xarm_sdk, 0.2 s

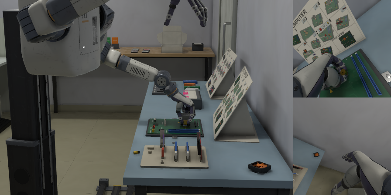R 450 18 1336, 0 0 -100, 100 0 0, 96, tips 15 -12 123, 21 106 124, 4 106 125, -13 107 122, -28 104 102. L 339 587 847, 0 0 -100, -95 -32 0, 11, tips 15 -33 124, 25 -60 125, 7 -59 125, -10 -40 61, -21 -39 55. Base. Camera 748 -1411 1431, -28 93 -23, 96 28 0
right.set_servo_cartesian([450.1, 18.3, 1336.5, 179.9, 0.0, 90.0])
right.set_gripper_position(850)
right.move_thumb(14.9, -12.0, 123.1)
right.move_index(21.1, 105.6, 124.2)
right.move_middle(3.9, 106.3, 125.3)
right.move_ring(-12.6, 106.7, 121.6)
right.move_little(-28.1, 104.4, 102.2)
left.set_servo_cartesian([339.1, 586.5, 847.0, -179.8, 0.0, -71.3])
left.set_gripper_position(99)
left.move_thumb(15.1, -33.5, 124.1)
left.move_index(25.3, -60.2, 125.5)
left.move_middle(6.6, -59.1, 124.5)
left.move_ring(-9.9, -40.0, 60.9)
left.move_little(-21.0, -39.4, 55.2)
base.move(0.0, 0.0, 0.0)

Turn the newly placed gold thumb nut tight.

right.set_servo_cartesian([450.9, 17.2, 1335.8, 180.0, 0.0, 90.0])
left.set_servo_cartesian([339.6, 585.0, 847.2, -180.1, -0.1, -84.0])
left.set_gripper_position(0)
left.move_thumb(18.4, -63.2, 111.1)
left.move_index(21.2, -43.7, 119.1)
left.move_middle(5.0, -47.0, 118.3)
left.move_ring(-9.9, -40.5, 58.2)
left.move_little(-21.0, -40.0, 53.1)
base.move(0.0, 0.1, 0.0)
